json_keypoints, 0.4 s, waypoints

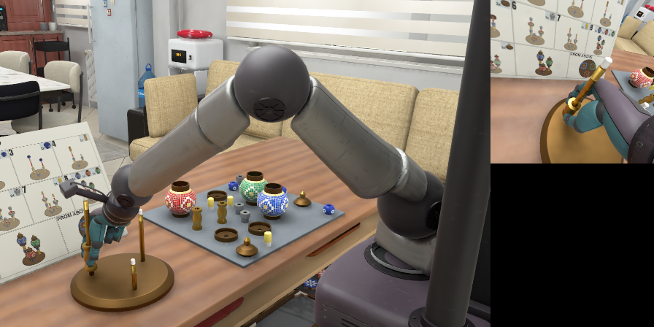R 595 287 63, 17 26 -95, 87 -49 3, 17, tips 15 31 124, 24 63 125, 6 64 125, -10 43 56, -22 42 51. Base. Camera -220 772 566, 61 -73 -31, -76 -65 2
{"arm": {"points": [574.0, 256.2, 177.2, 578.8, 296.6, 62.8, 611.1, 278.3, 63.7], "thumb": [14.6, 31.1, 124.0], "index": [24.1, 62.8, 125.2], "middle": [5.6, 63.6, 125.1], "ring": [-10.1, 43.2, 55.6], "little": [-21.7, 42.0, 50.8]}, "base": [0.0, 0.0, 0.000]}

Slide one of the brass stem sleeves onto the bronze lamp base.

{"arm": {"points": [573.7, 257.2, 167.9, 585.3, 294.0, 53.7, 604.7, 283.1, 54.3], "thumb": [16.0, 41.2, 121.2], "index": [22.8, 55.8, 123.3], "middle": [5.9, 59.1, 123.4], "ring": [-10.4, 42.7, 55.8], "little": [-20.9, 41.1, 51.6]}, "base": [0.0, 0.2, 0.000]}
